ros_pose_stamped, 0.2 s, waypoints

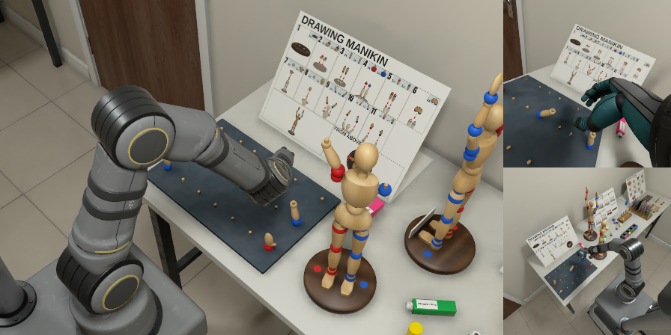R 481 44 967, 8 44 -89, 99 6 12, 32, tips 12 17 104, 20 62 105, 6 62 105. Base. Camera -96 -493 1885, 46 47 -76, 71 -70 -1
pose: {position: {x: 0.4805, y: 0.0438, z: 0.9667}, orientation: {x: -0.657, y: -0.717, z: -0.196, w: 0.125}}
gripper: {position: 0.0322}
thumb: {thumb_x: 0.0125, thumb_y: 0.0172, thumb_z: 0.1042}
index: {index_x: 0.0201, index_y: 0.0621, index_z: 0.1049}
middle: {middle_x: 0.0056, middle_y: 0.0618, middle_z: 0.1051}
base: {forward: 0.0000, left: 0.0000, turn_left: 0.000}

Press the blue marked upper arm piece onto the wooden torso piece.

pose: {position: {x: 0.4914, y: 0.0733, z: 0.9167}, orientation: {x: -0.662, y: -0.680, z: -0.251, w: 0.190}}
gripper: {position: 0.0321}
thumb: {thumb_x: 0.0122, thumb_y: 0.0172, thumb_z: 0.1039}
middle: {middle_x: 0.0055, middle_y: 0.0616, middle_z: 0.1058}
base: {forward: 0.0002, left: 0.0000, turn_left: 0.000}
